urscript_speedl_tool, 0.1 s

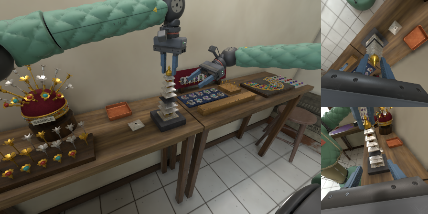R 158 257 596, -82 42 -40, -44 0 90, 72. L 33 186 536, 0 100 0, -84 0 54, 35. Camera 1237, 0 55 83, 100 0 0

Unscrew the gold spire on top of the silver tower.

speedl(in_tool([0.000, 0.000, 0.000, 0.00, 0.00, 0.00]), a=5) # right
rq_move(88) # right
speedl(in_tool([-0.004, 0.005, 0.007, 0.01, 0.02, 0.95]), a=5) # left
rq_move(175) # left
